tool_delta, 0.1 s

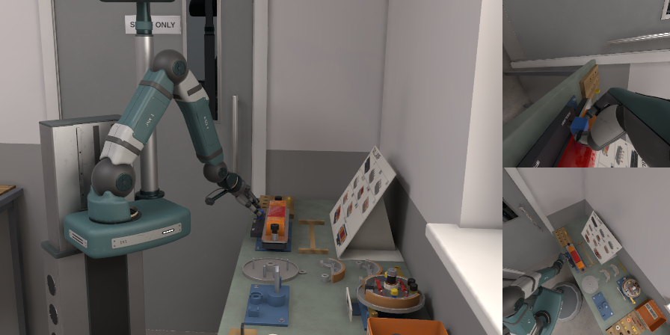R 31 575 1789, 67 74 -7, 10 0 100, 9, tips 14 31 124, 15 65 125, 6 45 62. Base. Camera 627, 0 23 97, 100 -1 0

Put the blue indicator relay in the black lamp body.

R503502501500500500491t504523492i504477491m500500501 B500500500
